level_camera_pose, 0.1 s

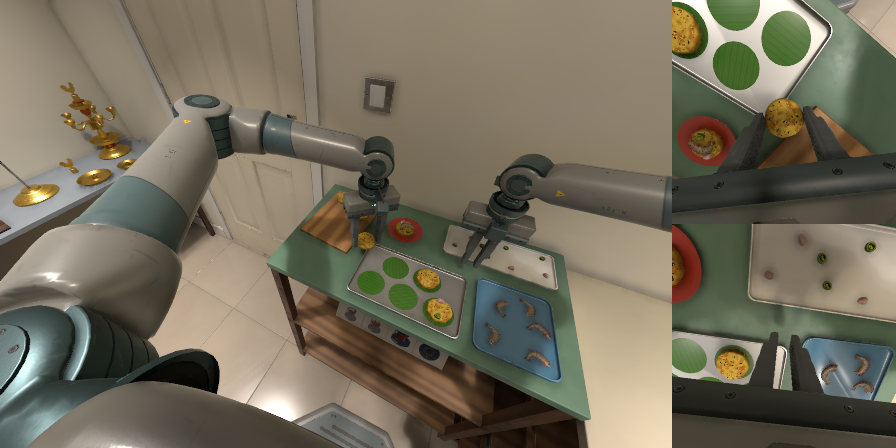R 355 519 375, 0 100 -1, 89 0 -46, 18. L 85 518 447, 0 100 1, -97 1 -25, 57. Base. Camera 576, 0 71 70, 100 0 0
R589630344500600499589500454018 L521630362500600501403501475057 B500500500

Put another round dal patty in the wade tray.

R601630356500600500588500452018 L533629342500600500406500535056
